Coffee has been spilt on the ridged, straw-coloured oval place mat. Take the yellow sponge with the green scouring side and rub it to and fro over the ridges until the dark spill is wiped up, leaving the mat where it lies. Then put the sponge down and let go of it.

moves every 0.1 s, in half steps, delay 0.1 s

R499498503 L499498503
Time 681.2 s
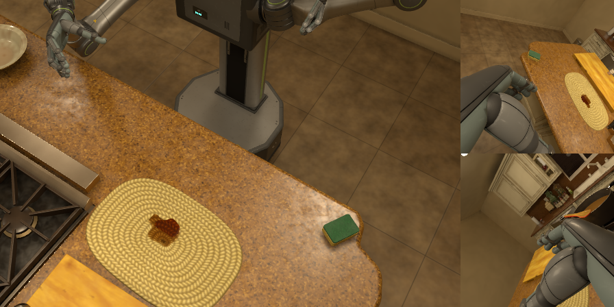C558 R402754492579509439439493421114t518487647i525624648m505625649r485625645l467623622e369830581 L550760540425553461440467573114t518513647i525376648m505376649r485375645l467377622e647760568

L496490493501502497500t500497501i500504501m500504500r500504500l500503501
L489476476503506493500t500493501i500507501m500507500r500507500l500505503
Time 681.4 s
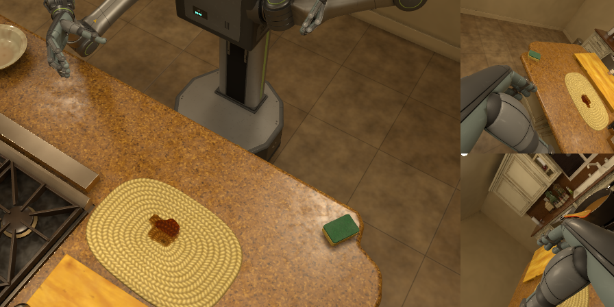C558 R402754492579509439439493421114t518487647i525624648m505625649r485625645l467623622e369830581 L549759539425554462440468573114t518511647i525378649m505377649r485377645l467379623e647760568

L483464449504512488500t500490501i500510501m500510500r500510500l500507504
L477456422504516485500t500489500i500510500m500511500r500511500l500506503
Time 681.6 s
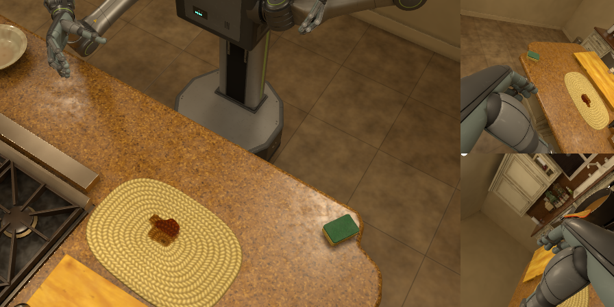C558 R402754492579509439439493421114t518487647i525624648m505625649r485625645l467623622e369830581 L548757536425556465441468574105t518506648i525383650m505382649r485382645l466381625e645757565

L475458401505516482500t500492500m500505500r500506500
L479464389505514482500t500492501i500503500m500502500r500505500l500504502
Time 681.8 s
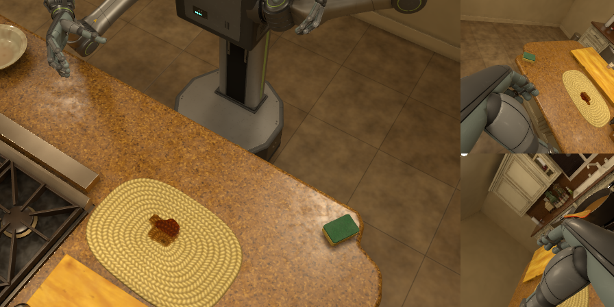C558 R402755492578510439439493421114t518487647i525624648m505625649r485625645l467623622e369830581 L546753527427561471444470577093t518500648i525390650m505388649r485388645l467388628e642755558

L483472384504512485500t499500500i500499500m500501500r500501500l500502501
R500496507 L487484379504512488500t500498500i500502500m500505500r500504500
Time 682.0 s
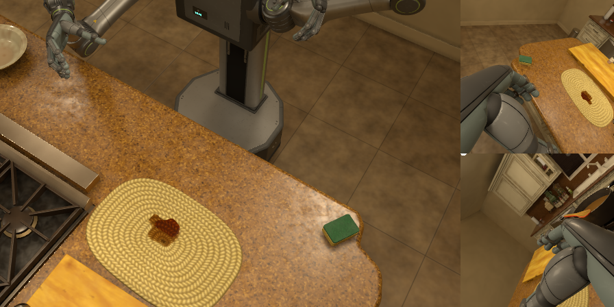C558 R402754492579509439439493421114t518487647i525624648m505625649r485625645l467623622e369830581 L544750514429567477447471579091t518497649i525389650m505388649r485389645l467389628e640752554

L490496372504510488500t500492500i500504500m500503500
L494508367502508489500t500502500i500498500m500501500r500501500
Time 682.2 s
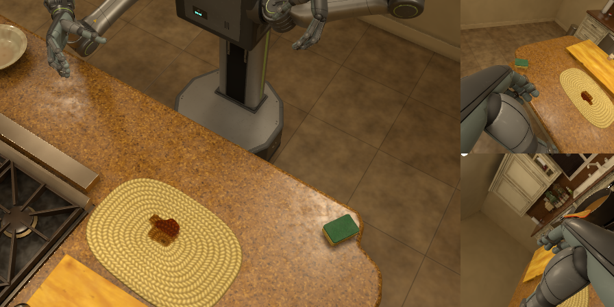C558 R402755492578510439439493421114t518487647i525624648m505625649r485625645l467623622e369830581 L544751502431570481449471581084t518493649i525392650m505391649r485392645l467390629e638752547

L497516370501506490500t500501500i500500499m500501500r500501500
L502524374499506491500t500496500i500503500m500502500
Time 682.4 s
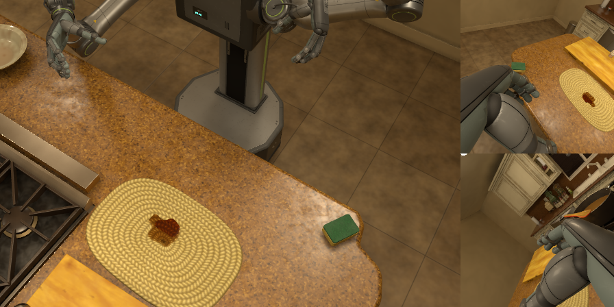C558 R402755492579510439439493421114t518487647i525624648m505625649r485625645l467623622e369830581 L543752490433572483450472582088t518497649i525391649m505391649r485391645l467390629e636752543

L508530375499506491500t501478499i500512500m500507500
L515538377497504492500t500502499i500501500m500501500
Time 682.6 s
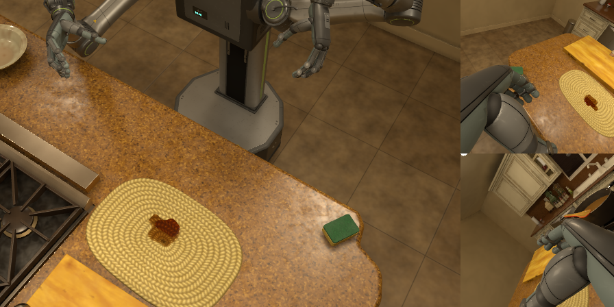C558 R402754492578510439439493421114t518487647i525624648m505625649r485625645l467623622e369830581 L544755481434573485451473583077t518489649i525395649m505393649r485392645l467390629e634753540

L518544380494504492500t500506499i500499500m500501500r500501500l500501501e488524457
L523550384494502492500t499513500i500495500m500497500r500501500l500501500e490540449
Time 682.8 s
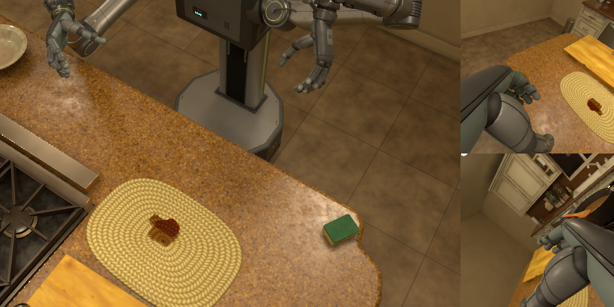C558 R402754492578510439439493421114t518487647i525624648m505625649r485625645l467623622e369830581 L546759470435575486452474584079t518491648i525395649m505394649r485392645l467390629e633756535

L528554387494502492500t500505500i500498500r499500500e491544451
R499498506 L531556395493502493500r500499500l500499500e491548451
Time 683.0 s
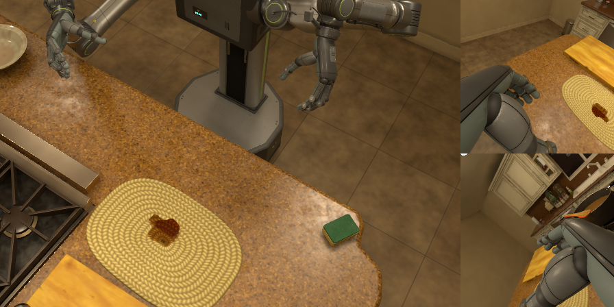C558 R402754492579510439439493421114t518487647i525624648m505625649r485625645l467623622e369830581 L549765457437577486453477585085t518496648i525393649m505393649r485393645l467391629e632760531

L536560399492502491500l500501501e497526478
L539562407492502491500l500500501e500500500
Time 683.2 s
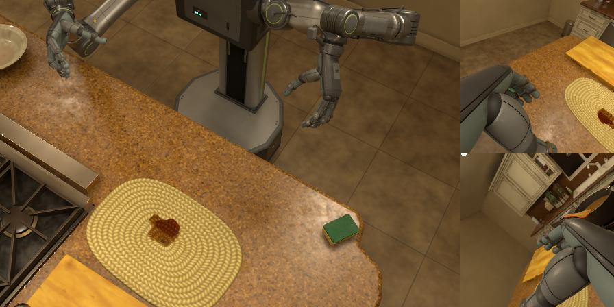C558 R402755492579510439439493421114t518487647i525624648m505625649r485625645l467623622e369830581 L551769450439578486453479586086t518496648i525393649m505393649r485392645l467390629e632763528

L544562411491500489500e500502500
L549566415491500489500l500499500
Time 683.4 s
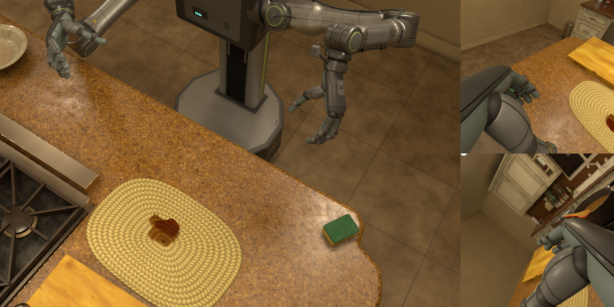C558 R402754492579509439439493421114t518487647i525624648m505625649r485625645l467623622e369830581 L555775441441579485453482587086t518496648i525393649m505393649r485392645l467391629e632763528

L554570416489500488500e502554470
L560576417489500488500e503558472
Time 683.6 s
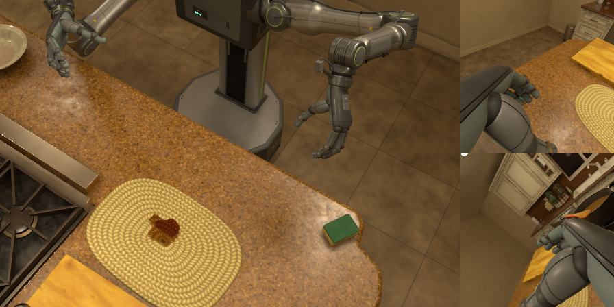C558 R401754492579509439439493421114t518487647i525624648m505625649r485625645l467623622e369830582 L559781433443581483453486587086t518496648i525393649m505393649r485392645l467391629e632766526

L565576421488500486500e502556474
L569576427487502484500
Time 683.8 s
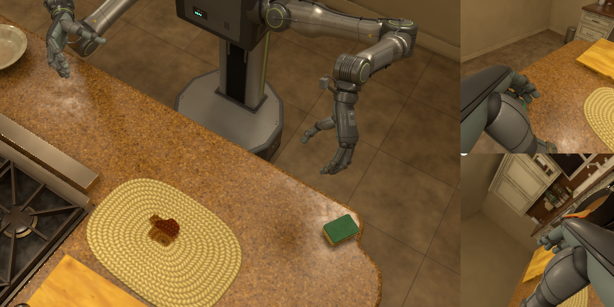C558 R402755492579510439439494421114t518487647i525624648m505625649r485625645l467623622e369830582 L565789425447582481453490588086t518496648i525393649m505393649r485392645l467390629e632771524

L572576435488502482500
L577578442489500481500
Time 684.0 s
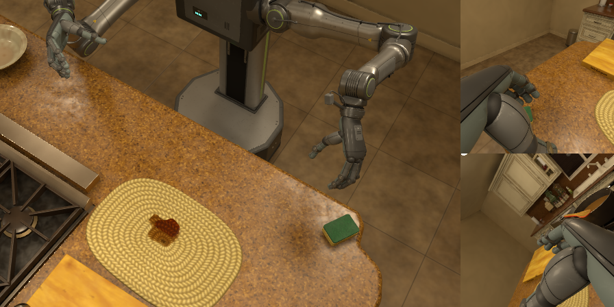C558 R402754492579509439439493421114t518487647i525624648m505625649r485625645l467623622e369830582 L573798417452585479454496589086t518496648i525393649m505393649r485392645l467390629e633774523

L579580445489500481500
L585582451489500481500
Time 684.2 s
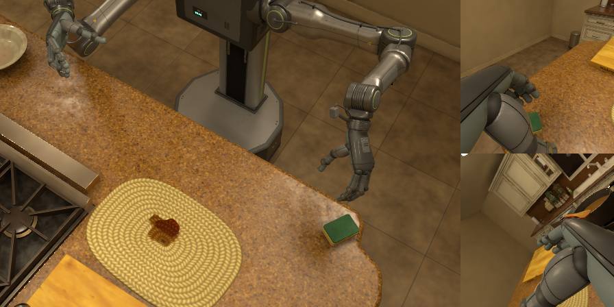C558 R402755492579510439439493421114t518487647i525624648m505625649r485625645l467623622e369830582 L581805411457587476454501589086t518496648i525393649m505393649r485392645l467390629e633778522

L585578458489502481500
L577564471491502482500
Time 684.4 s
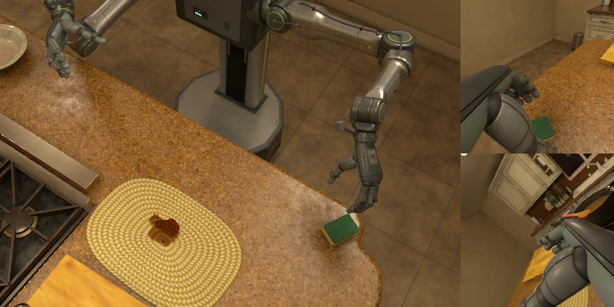C558 R402755492579510439439493421114t518487647i525624648m505625649r485625645l467623622e369830582 L589813407462589475455506589086t518496648i525393649m505393649r485392645l467390629e634780522

L562550481493500483500
L544534490494500487500
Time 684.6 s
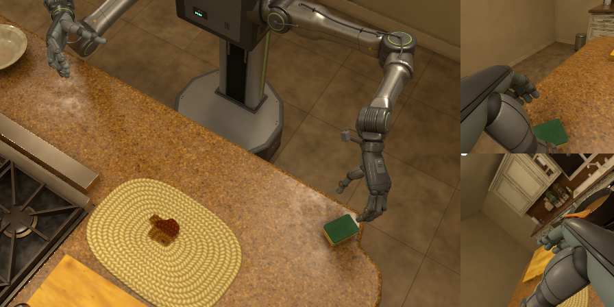C558 R402754492579510439439493421114t518487647i525624648m505625649r485625645l467623622e369830582 L594818405466590473456510589086t518496648i525393649m505393649r485392645l467390629e635782523

L528522496497500492500
L516510502
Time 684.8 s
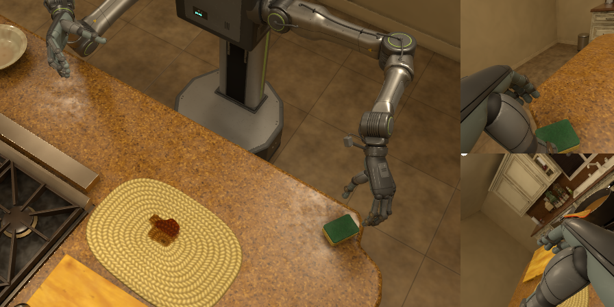C558 R402755492579510439439493421114t518487647i525624648m505625649r485625645l467623622e368830582 L596819404467590472456512589086t518496648i525393649m505393649r485392645l467390629e635783523

L508502504499500498500
hold
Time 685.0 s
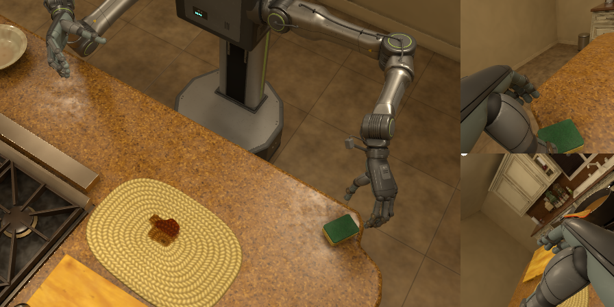C558 R402755492579510439439493421114t518487647i525624648m505625649r485625645l467623622e368830582 L597820404468591472457512589086t518496648i525393649m505393649r485392645l467390629e635783523

hold
hold
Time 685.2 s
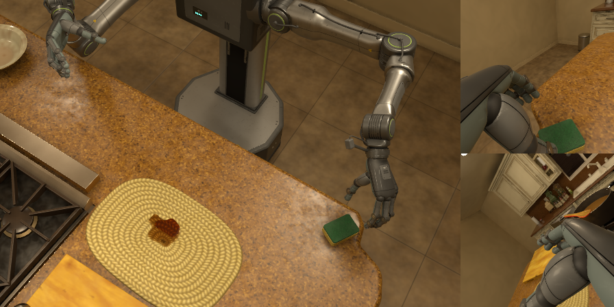C558 R402755492579509439439493421114t518487647i525624648m505625649r485625645l467623622e369830582 L597820404468591472457512589086t518496648i525393649m505393649r485392645l467390629e635783523

hold
hold
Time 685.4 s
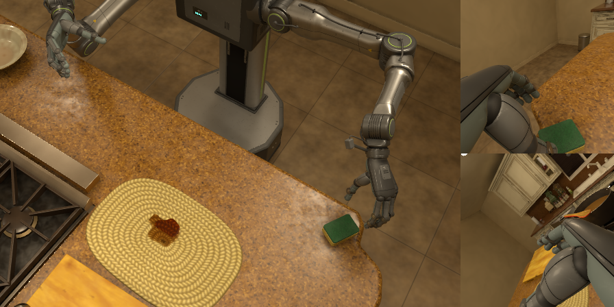C558 R402755492579510439439493421114t518487647i525624648m505625649r485625645l467623622e369830582 L597820404468591472457512589086t518496648i525393649m505393649r485392645l467390629e635783523

L501494509
L501494512
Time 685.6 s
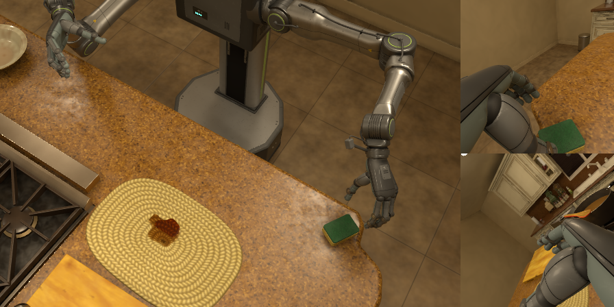C558 R402755492579510439439493421114t518487647i525624648m505625649r485625645l467623622e369830582 L597820404468591472457512589086t518496648i525393649m505393649r485392645l467390629e635783523

hold
hold
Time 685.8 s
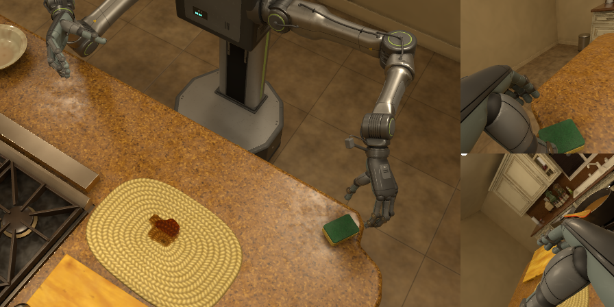C558 R402754492579509439439493421114t518487647i525624648m505625649r485625645l467623622e369830582 L597820404468590472456512589086t518496648i525393649m505393649r485392645l467390629e635781524

hold
hold
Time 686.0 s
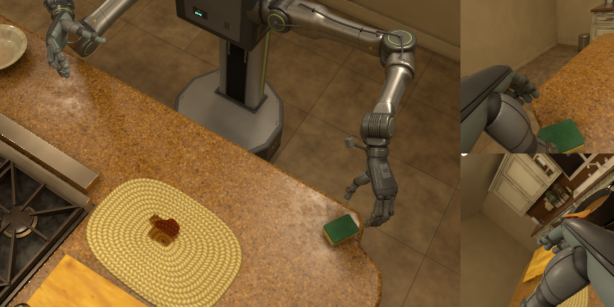C558 R402755492579509439439493421114t518487647i525624648m505625649r485625645l467623622e369830582 L597820404468591472456512589086t518496648i525393649m505393649r485392645l467390629e635781524

hold
Re506502498 Le502508496
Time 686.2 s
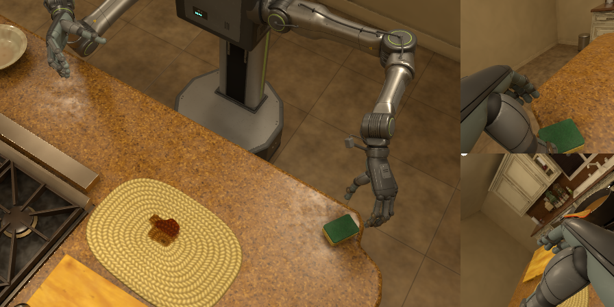C558 R402755492579510439439493421114t518487647i525624648m505625649r485625645l467623622e369830582 L597820404468591472456512589086t518496648i525393649m505393649r485392645l467390629e635781524

R501500504e508502502 Le502504496
Re509502503 Le504502495
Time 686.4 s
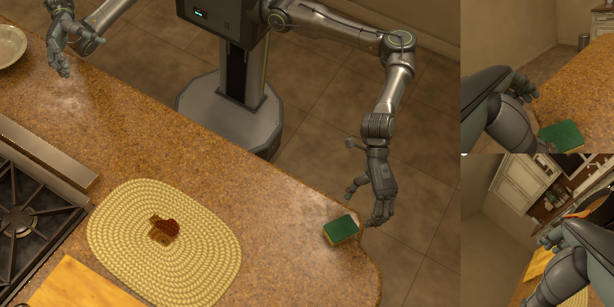C558 R402754492579509439439493421114t518487647i525624648m505625649r485625645l467623622e369830582 L597820404468591472457512589086t518496648i525393649m505393649r485392645l467390629e636780524

Re511502505 Le504502495
Re512498507 Le506502494
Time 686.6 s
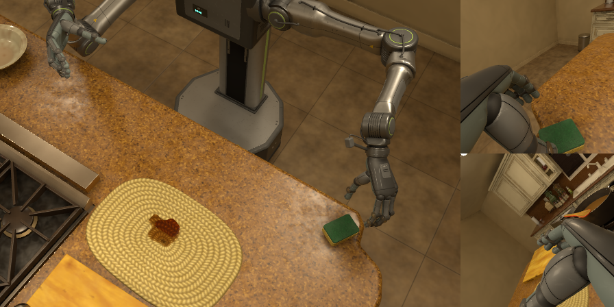C558 R402755492579509439439493421114t518487647i525624648m505625649r485625645l467623622e369830583 L597820404468591472457512589086t518496648i525393649m505393649r485392645l467390629e636779524

Re513498508 Le506502494
Re514496510 Le506504494
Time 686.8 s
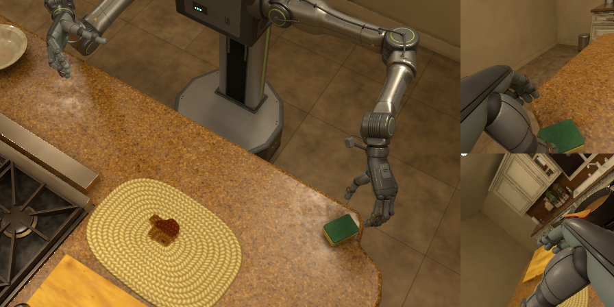C558 R402755492579509439439493421114t518487647i525624648m505625649r485625645l467623622e370829584 L597820404468591472457512589086t518496648i525393649m505393649r485392645l467390629e636777524

Re514496510 Le504504495
Re516496509 Le504506495
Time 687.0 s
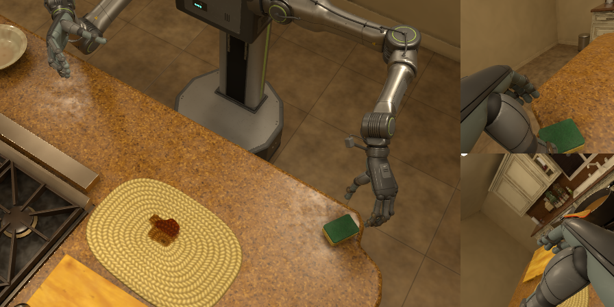C558 R402755492578509439439493421114t518487647i525624648m505625649r485625645l467623622e371829585 L597820404468591472457512589086t518496648i525393649m505393649r485392645l467390629e637776524

Re516496509 Le503506493
R499496503e514494507 Le501508494
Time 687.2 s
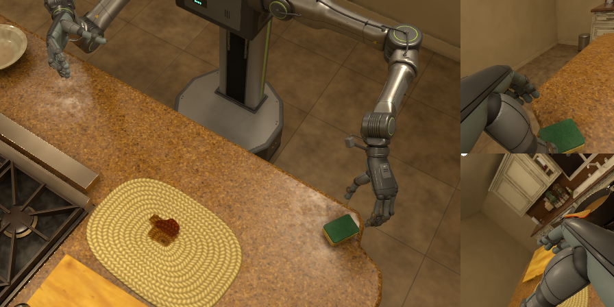C558 R402755492579509439439493421114t518487647i525624648m505625649r485625645l467623622e372829586 L597820404468591472457512589086t518496648i525393649m505393649r485392645l467390629e637775523

Re512494507 L502496506e501508494
hold
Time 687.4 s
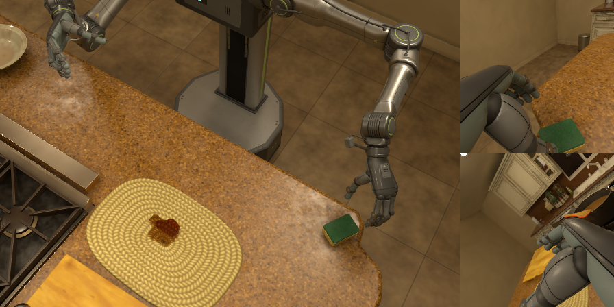C558 R402754492579509439439493421114t518487647i525624648m505625649r485625645l467623622e373828587 L597820404468591472457512589086t518496648i525393649m505393649r485392645l467390629e638775523

Re507498503 Le499512496
hold
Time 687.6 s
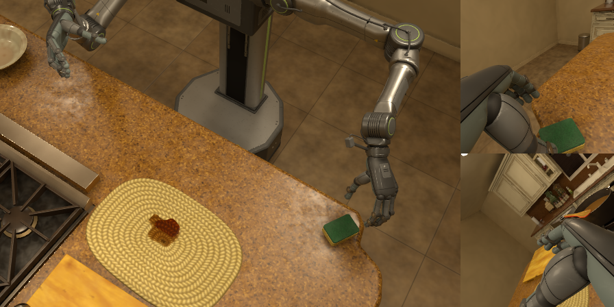C558 R402755492579509439439493421114t518487647i525624648m505625649r485625645l467623622e374828587 L597820405468591472457512589086t518496648i525393649m505393649r485392645l467390629e638775523

hold
hold
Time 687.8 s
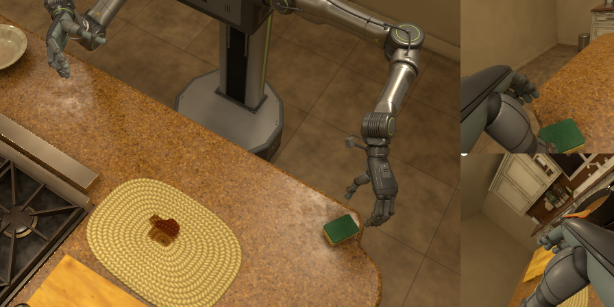C558 R402755492579509439439493421114t518487647i525624648m505625649r485625645l467623622e374828587 L597820405468591472457512589086t518496648i525393649m505393649r485392645l467390629e638774523

hold
L491518501
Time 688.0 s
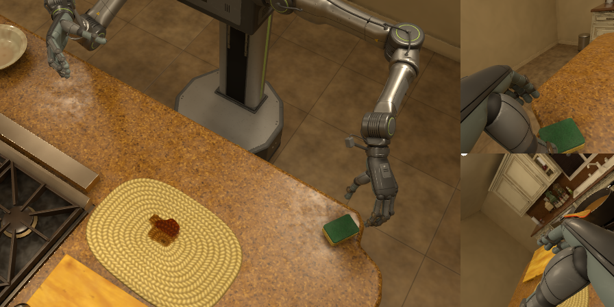C558 R402755492579509439439493421114t518487647i525624648m505625649r485625645l467623622e374828587 L597820405468591472457512589086t518496648i525393649m505393649r485392645l467390629e638774523

L483546497
L472576490
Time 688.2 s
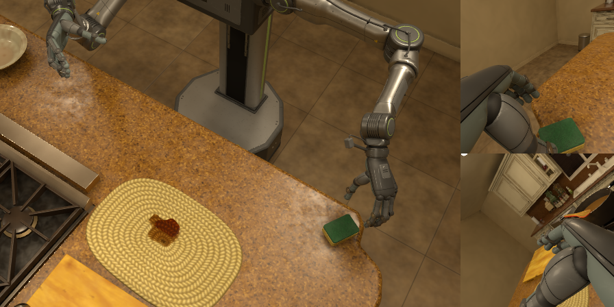C558 R402755492579509439439493421114t518487647i525624648m505625649r485625645l467623622e374828587 L596823404468591472457512589086t518496648i525393649m505393649r485392645l467390629e637780522

R499498503 L467590486t500499500i500501500m500502500r500502500l500502501
L465588487t500500499i500499500m500501500r500504500
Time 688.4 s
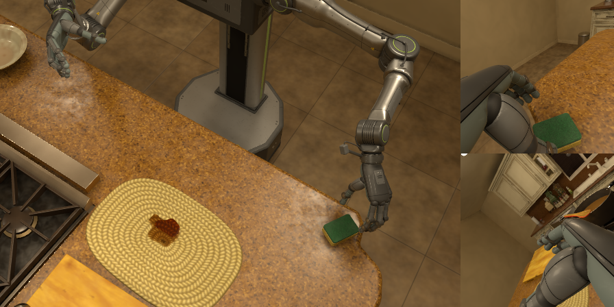C558 R402755492579510439439493421114t518487647i525624648m505625649r485625645l467623622e374828587 L593831403468591472457512589085t518496648i525393649m505393649r485392645l467391629e635791520

L469576489t500496500i500502500m500501500r500506500l500505501
L474558493t500499500i500501500m500501500r500501500l500502501
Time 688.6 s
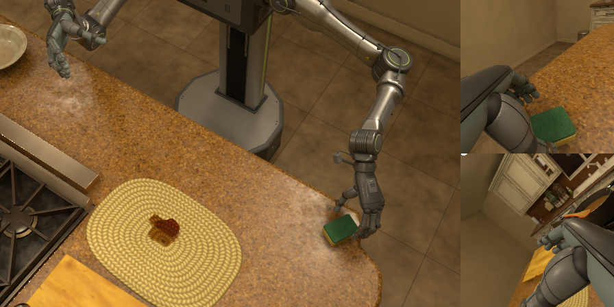C558 R402755492579510439439493421114t518487647i525624648m505625649r485625645l467623622e374828587 L590839401468591472457512589084t518495648i525393649m505394649r485395645l467393630e633800519

L481544496499500498500t500496500i500504500m500505500r500503500l500504500
L489526498t500494500i500507500m500508500r500505500l500504499
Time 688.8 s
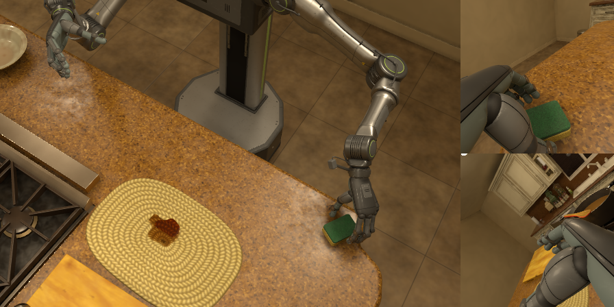C558 R402755492579509439439493421114t518487647i525624648m505625649r485625645l467623622e374828587 L588844400468591472457512589081t518494648i525395649m505395649r485396645l468397631e631805518

Lt500491500i500510500m500510500r500509500l500507499
Lt500489500i500511500m500511500r500510500
